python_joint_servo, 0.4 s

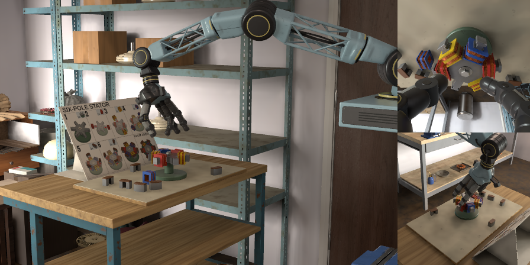R joints -33 67 -25 49 35 85 111, 804 392 1030, -32 11 -94, -18 -98 -5, 44, tips 0 -34 175, 30 106 171, 0 33 178, -30 102 173. Torso joints 634. Camera -571 1931 1385, 60 -78 -17, -79 -61 0
arm.servo_j([-0.581, 1.173, -0.436, 0.863, 0.612, 1.477, 1.929])
arm.gripper.move(0.044)
arm.move_thumb(0.000, -0.034, 0.175)
arm.move_index(0.030, 0.106, 0.171)
arm.move_middle(0.000, 0.033, 0.178)
arm.move_ring(-0.030, 0.102, 0.173)
torso.move(0.634)

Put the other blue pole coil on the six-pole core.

arm.servo_j([-0.717, 1.146, -0.410, 0.799, 0.341, 1.497, 1.383])
arm.gripper.move(0.051)
arm.move_thumb(0.000, -0.038, 0.175)
arm.move_index(0.030, 0.124, 0.158)
arm.move_middle(0.000, 0.036, 0.178)
arm.move_ring(-0.030, 0.123, 0.159)
